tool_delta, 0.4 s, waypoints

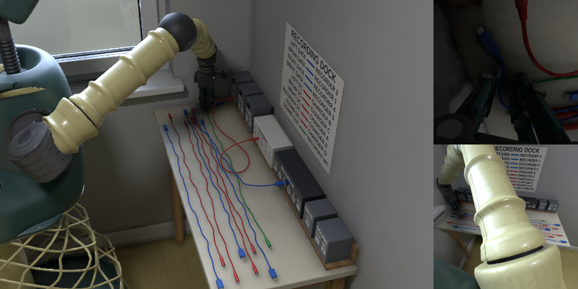R -41 1115 1842, 0 100 1, -23 0 -97, 24. Base. Camera 1904, 0 59 81, 100 0 0

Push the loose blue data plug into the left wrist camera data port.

R500500478500500500500 B500500500
